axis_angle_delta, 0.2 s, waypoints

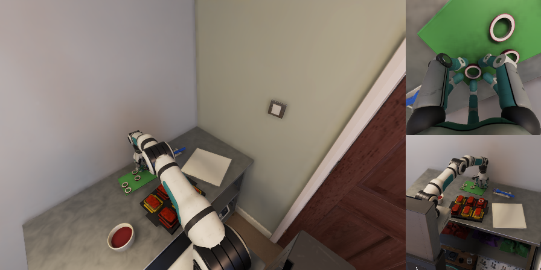R 780 -120 26, 0 -1 -100, 100 -3 0, 43, tips 0 -30 146, 28 -9 146, 17 24 147, -17 24 147, -28 -9 146. Base. Camera 5 125 866, 55 -56 -62, -71 -70 0

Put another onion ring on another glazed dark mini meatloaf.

position: 0.0 0.0 -0.5; rotation: -0.19 -0.98 0.05 0.1; gripper: 3.4; thumb: 0.0 0.5 0.0; index: -0.4 0.1 0.0; middle: -0.3 -0.4 0.0; ring: 0.3 -0.4 0.0; little: 0.4 0.1 0.0
base: 0.0 0.0 0.0
